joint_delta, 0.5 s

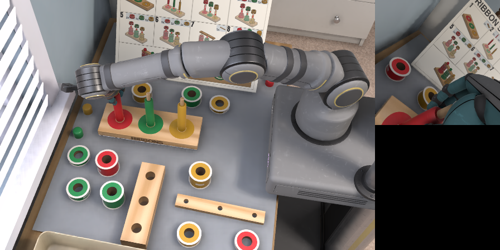R joints -22 57 -17 56 -20 82 115, 578 24 894, 1 0 -100, -15 -99 0, 15, tips 10 25 104, 19 52 105, 5 53 104. Torso joints 526. Base. Camera 296 720 1848, 8 -56 -83, -99 -16 2

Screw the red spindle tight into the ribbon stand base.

R530581498351547623560485t506512497i499495498m500497499 B500500500
